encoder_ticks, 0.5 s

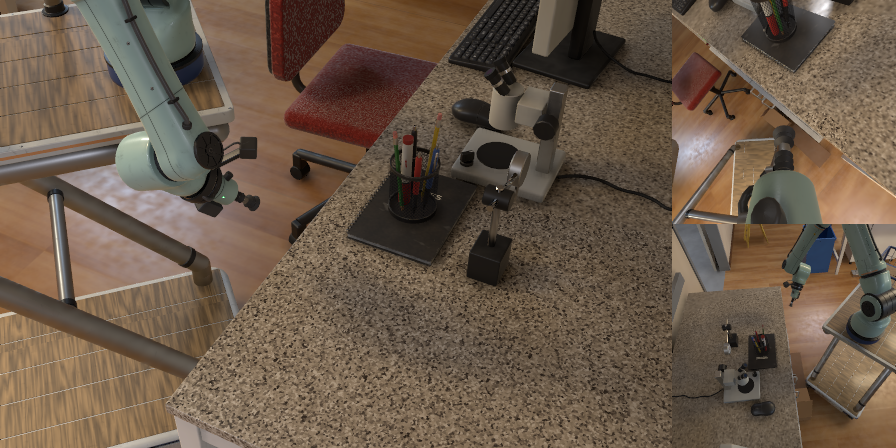R joints 113 45 27 118 40 40 49, 345 -453 114, 68 17 -71, 13 -99 -11, 40. Camera 178 -1421 954, 22 71 -67, 95 -30 -1
3330,2555,2354,3394,2502,2506,2608,40

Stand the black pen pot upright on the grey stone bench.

3419,2742,2510,3403,2651,2460,2404,40
